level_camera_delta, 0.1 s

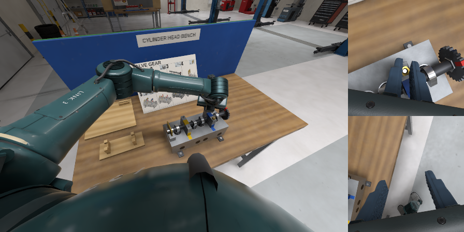R 472 178 190, 20 95 25, 76 1 -65, 58. L 167 401 411, 13 86 49, 97 -1 -25, 12. Base. Head 10 49. Camera 567, 0 75 66, 100 0 0

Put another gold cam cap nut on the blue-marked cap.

R500500500 L501500501501543500488 B500500500
